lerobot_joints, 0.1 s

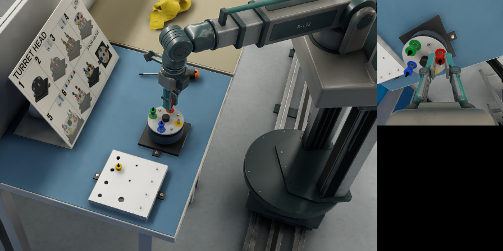R joints -19 92 47 47 1 -91 66, 578 179 908, 2 2 -100, -74 -68 -3, 17. Torso joints 622. Camera 725 1187 2065, -13 -62 -78, -99 12 7
{"j1.pos": -18.5, "j2.pos": 92.4, "j3.pos": 46.9, "j4.pos": 47.0, "j5.pos": 0.5, "j6.pos": -91.1, "j7.pos": 66.0, "grip.pos": 17, "t1.pos": 622.0}

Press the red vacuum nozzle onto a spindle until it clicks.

{"j1.pos": -18.5, "j2.pos": 90.5, "j3.pos": 48.1, "j4.pos": 48.1, "j5.pos": 0.6, "j6.pos": -89.5, "j7.pos": 65.9, "grip.pos": 0, "t1.pos": 620.7}
